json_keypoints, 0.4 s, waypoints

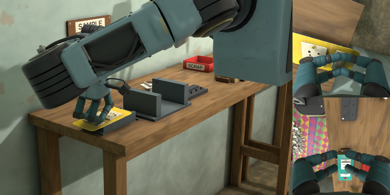R 394 -432 144, 0 0 -100, 100 0 0, 14, tips 19 -15 109, 19 15 109, -19 15 109, -19 -15 110. L 440 153 26, 11 -1 -99, -28 96 -4, 0, tips 19 6 108, 19 -6 108, -19 -5 107, -19 5 107. Base. Camera -313 898 434, 59 -75 -31, -79 -62 0
{"right": {"points": [393.6, -431.4, 264.1, 376.8, -431.8, 144.1, 410.6, -431.8, 144.1], "thumb": [18.6, -15.0, 109.3], "index": [18.6, 14.9, 109.3], "middle": [-18.6, 15.1, 109.2], "ring": [-18.6, -15.4, 109.5]}, "left": {"points": [426.6, 154.8, 144.9, 437.1, 162.7, 25.2, 442.7, 143.5, 26.1], "thumb": [18.6, 6.4, 108.3], "index": [18.6, -6.0, 107.8], "middle": [-18.6, -5.1, 106.7], "ring": [-18.6, 4.6, 107.1]}, "base": [0.0, 0.0, 0.000]}

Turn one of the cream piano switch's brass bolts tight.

{"right": {"points": [393.4, -432.0, 263.9, 377.0, -432.4, 143.8, 410.4, -432.3, 143.9], "thumb": [18.6, -15.0, 109.2], "index": [18.6, 15.0, 109.2], "middle": [-18.6, 15.6, 109.4], "ring": [-18.6, -15.4, 109.6]}, "left": {"points": [425.5, 147.0, 144.6, 441.5, 147.7, 25.2, 435.5, 128.6, 26.0], "thumb": [18.6, -4.1, 98.6], "index": [18.6, 8.8, 93.9], "middle": [-18.6, 8.5, 93.9], "ring": [-18.6, -9.4, 93.6]}, "base": [-0.1, -0.1, 0.000]}
